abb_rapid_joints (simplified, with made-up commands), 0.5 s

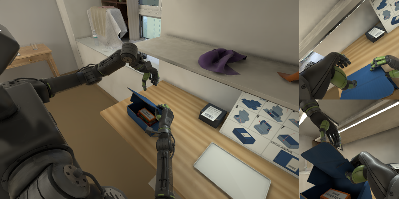R joints 26 33 -44 98 16 5 70, 538 -24 1007, 34 89 -29, 75 -7 66, 2, tips 14 40 123, 20 57 125, 4 57 123, -12 59 121, -27 59 109. L joints 77 16 -53 95 43 -105 55, 545 40 1125, 1 -1 -100, -100 4 -1, 56, tips 15 -11 125, 21 -82 125, 4 -82 125, -13 -83 121, -28 -85 110. Torso joints 458. Base. Camera 102 -405 1518, 55 56 -61, 72 -70 1
T_ROB_R: MoveAbsJ [25.5,32.8,-43.6,98.4,16.0,5.1,69.5], v10, fine, tool0;
T_ROB_R: g_MoveTo 2.2;
T_ROB_R: Set_thumb [13.9,39.8,122.8];
T_ROB_R: Set_index [19.7,56.6,124.6];
T_ROB_R: Set_middle [3.8,57.3,123.1];
T_ROB_R: Set_ring [-11.7,58.8,120.8];
T_ROB_R: Set_little [-27.1,58.7,109.4];
T_ROB_L: MoveAbsJ [77.4,15.6,-53.2,95.4,42.7,-105.4,54.8], v10, fine, tool0;
T_ROB_L: g_MoveTo 56.3;
T_ROB_L: Set_thumb [15.0,-10.9,124.7];
T_ROB_L: Set_index [21.0,-82.2,125.1];
T_ROB_L: Set_middle [3.8,-82.2,125.2];
T_ROB_L: Set_ring [-12.6,-83.0,121.2];
T_ROB_L: Set_little [-27.8,-84.9,109.6];
Set_torso [457.5];
Set_base [0.0,0.0,0.0];

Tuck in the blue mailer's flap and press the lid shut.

T_ROB_R: MoveAbsJ [25.4,32.8,-43.7,97.7,16.2,4.9,69.7], v20, fine, tool0;
T_ROB_R: g_MoveTo 0.0;
T_ROB_R: Set_thumb [15.0,59.0,114.7];
T_ROB_R: Set_index [19.6,42.7,118.7];
T_ROB_R: Set_middle [4.7,45.4,116.4];
T_ROB_R: Set_ring [-11.7,57.8,120.8];
T_ROB_R: Set_little [-27.1,55.7,108.4];
T_ROB_L: MoveAbsJ [75.0,17.7,-53.7,101.3,41.1,-105.5,56.7], v50, fine, tool0;
T_ROB_L: g_MoveTo 56.2;
T_ROB_L: Set_thumb [15.0,-11.0,124.7];
T_ROB_L: Set_index [21.1,-82.6,125.1];
T_ROB_L: Set_little [-27.6,-85.2,109.3];
Set_base [0.0,0.1,0.0];
